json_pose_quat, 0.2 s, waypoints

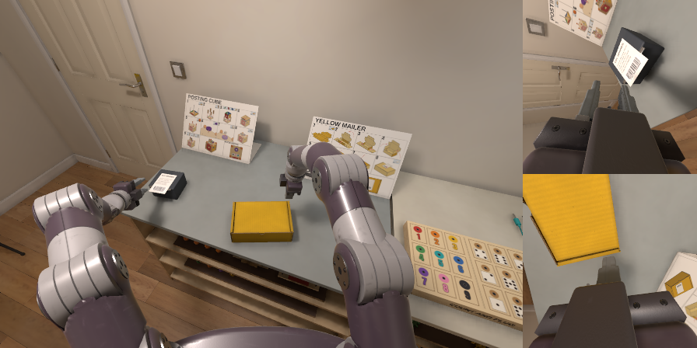R 605 -112 145, 14 5 -99, 99 0 14, 0. L 647 462 160, 90 -5 -43, -43 -6 -90, 34. Base. Camera 26 1 819, 72 -1 -69, -1 -100 0
{"right": {"position": [0.605, -0.112, 0.145], "rotation": [0.032, 0.702, 0.708, 0.065], "gripper": 0.000}, "left": {"position": [0.647, 0.462, 0.160], "rotation": [0.351, -0.605, 0.591, -0.403], "gripper": 0.034}, "base": [0.000, 0.000, 0.000]}

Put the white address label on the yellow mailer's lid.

{"right": {"position": [0.605, -0.113, 0.145], "rotation": [0.028, 0.703, 0.708, 0.067], "gripper": 0.001}, "left": {"position": [0.619, 0.459, 0.151], "rotation": [0.341, -0.509, 0.656, -0.441]}, "base": [0.000, 0.000, 0.001]}
